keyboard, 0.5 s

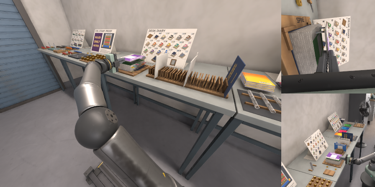R -120 169 667, 58 0 82, 0 -100 0, 3. Base. Head -9 34. Camera 255, 0 56 83, 100 0 0

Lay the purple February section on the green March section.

> f5 x3
